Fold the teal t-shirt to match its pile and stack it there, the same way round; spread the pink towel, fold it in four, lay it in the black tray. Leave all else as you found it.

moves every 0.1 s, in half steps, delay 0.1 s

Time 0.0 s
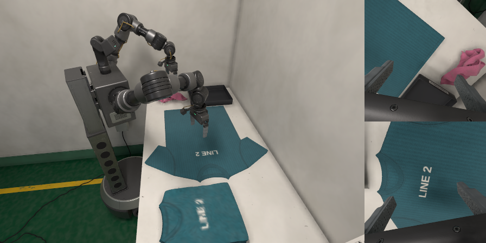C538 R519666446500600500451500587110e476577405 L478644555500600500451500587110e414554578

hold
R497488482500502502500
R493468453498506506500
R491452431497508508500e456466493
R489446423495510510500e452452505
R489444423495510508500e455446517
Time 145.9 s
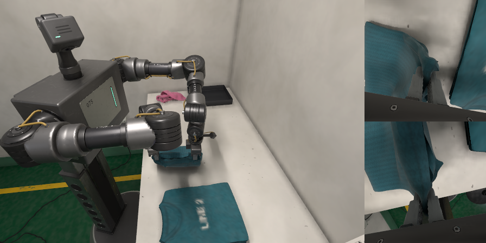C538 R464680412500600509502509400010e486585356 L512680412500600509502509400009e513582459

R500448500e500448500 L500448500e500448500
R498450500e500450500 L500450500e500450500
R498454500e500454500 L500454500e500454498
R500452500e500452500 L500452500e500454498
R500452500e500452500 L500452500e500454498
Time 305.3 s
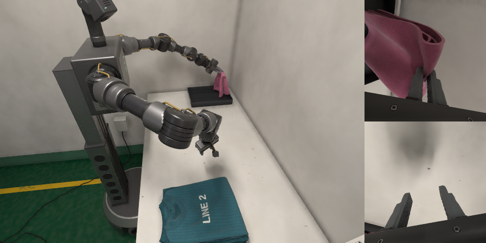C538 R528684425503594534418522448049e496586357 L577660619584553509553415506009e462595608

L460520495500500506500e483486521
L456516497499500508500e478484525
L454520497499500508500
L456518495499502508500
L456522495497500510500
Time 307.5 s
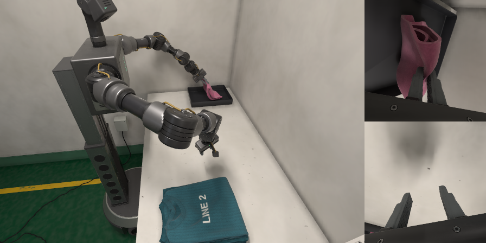C538 R528684425503594534418522448049e496586357 L549682616567574507574433509009e452594618

L490514497500500504500
L482526497499500508500
L476534498499500510500e502506496
L472538498499500510500e504510496
L474536498499500510500e502508496
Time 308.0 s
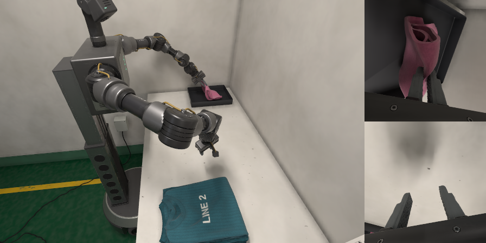C538 R528684425503594534418522448049e496586357 L545688615562578507577437509009e452595617

L474538496499500510500e500512496
L474538496499500510500e504512494
L472538496499500510500
L472536496499500510500
L472534496499500510500
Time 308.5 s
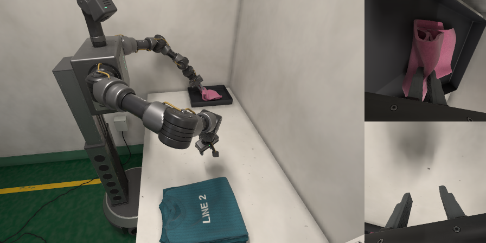C538 R528684425503594534418522448049e496586357 L538698615556583506582444509009e452599616

L470534496497500510500e492526501
L470532498497500510500
L470532498499500510500
L470530496499500510500
L470530496499500510500
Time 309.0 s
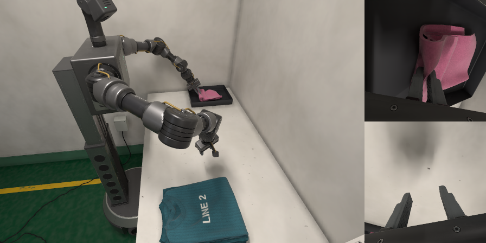C538 R528684425503594534418522448049e496586357 L531706614549587506586450510009e451603616

L474522496499500510500
L482516499
L490506499500500504500
L496504500
hold
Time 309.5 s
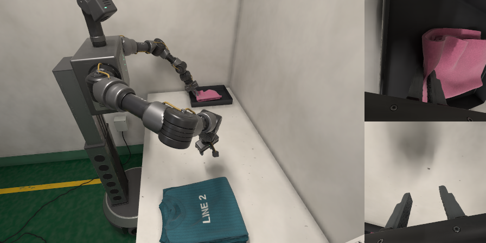C538 R528684425503594534418522448049e496586357 L527709613545589505588455510009e450604616

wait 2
L500496500500500502521
L500494500500500504523
L498492500497502512500
L496488500497502518518
L494476500499500522500
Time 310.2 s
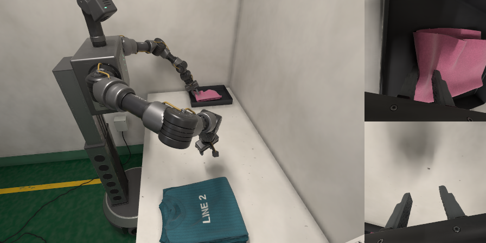C538 R528684425503594534418522448049e496586357 L527708613541591504591459510036e453603615

L492462499498498524504
L496448498498500526500
L498442500496500524500
L506446494499500516500
L513456491499500508500
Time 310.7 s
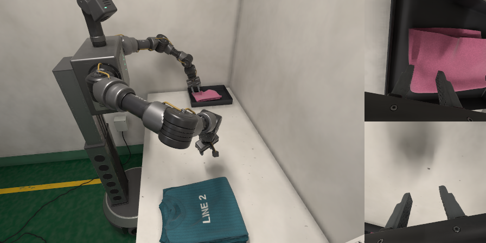C538 R528684425503594534418522448049e496586357 L526698613523597502597477511040e459594611

L519458485
L523452484
L525448482e519464487
L523448482
L523448482
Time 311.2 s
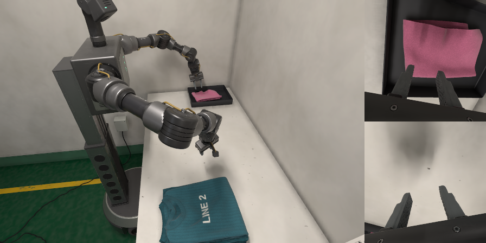C538 R528684425503594534418522448049e496586357 L531686609521598502597479511040e463586608

L523448482
L525450482
L525448482
L521454483
L519460487
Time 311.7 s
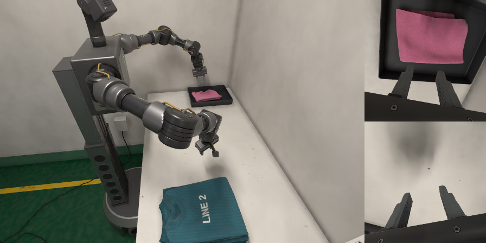C538 R528684425503594534418522448049e496586357 L537673605521598502597479510040e466579605

L511478493
L504492496
hold
hold
hold
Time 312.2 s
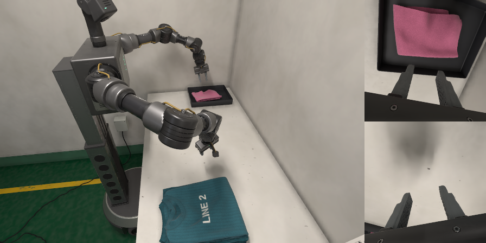C538 R528684425503594534418522448049e496586357 L539670603521598502597479510040e467578604

L488496495500500500503
L475494490500500500509
L457488485500500498500
L445488482500500498505
L441484480500500498500e455476541
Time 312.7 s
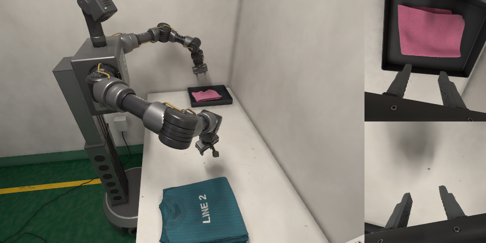C538 R528684425503594534418522448049e496586357 L533668601521598502597478510054e461576610

L441486480500500498506
L441486478
L441486478498500498506
L441486478
L439486480500500498505
